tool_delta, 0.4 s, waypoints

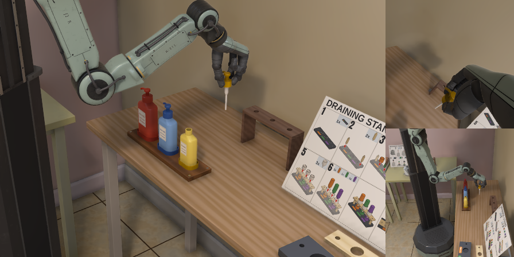R 115 712 1576, 0 100 0, 76 0 65, 19, tips 19 35 149, 31 72 150, 7 73 150, -13 52 67. Base. Camera 983, 1 49 87, 100 -2 0

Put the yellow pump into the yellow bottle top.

R506438499500501448485t503525492i498487496m500489495r500499500
